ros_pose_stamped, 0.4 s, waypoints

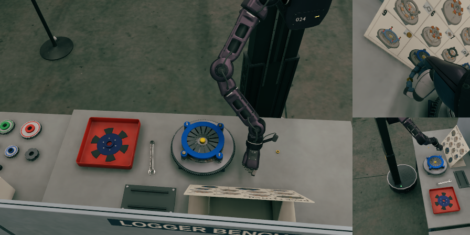R 486 -273 891, 0 0 -100, 92 -39 0, 4, tips 15 25 90, 16 47 92, 6 38 53, -9 35 47, -18 35 43. Base. Camera 1072 -592 2170, -58 3 -81, 16 98 -7
pose: {position: {x: 0.4860, y: -0.2728, z: 0.8912}, orientation: {x: -0.832, y: -0.554, z: 0.002, w: 0.001}}
gripper: {position: 0.0044}
thumb: {thumb_x: 0.0146, thumb_y: 0.0255, thumb_z: 0.0905}
index: {index_x: 0.0157, index_y: 0.0466, index_z: 0.0923}
middle: {middle_x: 0.0056, middle_y: 0.0383, middle_z: 0.0526}
ring: {ring_x: -0.0086, ring_y: 0.0349, ring_z: 0.0470}
little: {little_x: -0.0181, little_y: 0.0346, little_z: 0.0430}
base: {forward: 0.0000, left: 0.0000, turn_left: 0.000}

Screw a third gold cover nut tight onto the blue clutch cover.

pose: {position: {x: 0.4796, y: -0.2818, z: 0.9382}, orientation: {x: -0.857, y: -0.515, z: 0.001, w: 0.002}}
gripper: {position: 0.0000}
thumb: {thumb_x: 0.0144, thumb_y: 0.0285, thumb_z: 0.0884}
index: {index_x: 0.0168, index_y: 0.0411, index_z: 0.0891}
middle: {middle_x: 0.0056, middle_y: 0.0384, middle_z: 0.0524}
ring: {ring_x: -0.0083, ring_y: 0.0347, ring_z: 0.0471}
little: {little_x: -0.0178, little_y: 0.0347, little_z: 0.0428}
base: {forward: 0.0001, left: 0.0000, turn_left: 0.000}
